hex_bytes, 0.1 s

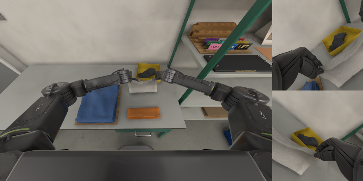R 159 519 469, -5 99 14, 0 -14 99, 2, tips 14 45 103, 17 59 105, 4 61 105, -11 55 102, -23 57 91. L -44 519 467, 5 99 14, 2 14 -99, 0, tips 13 -26 104, 18 -39 104, 3 -39 106, -11 -38 102, -23 -40 91. Base. Head 0 54. Camera 825, 0 82 58, 100 0 0

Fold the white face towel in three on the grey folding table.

7FC79F839800800800FFF8008008008008008008008008008008008008008008007FA8638337F5800801FFF800800800800800800800800800800800800800800800800800800800800
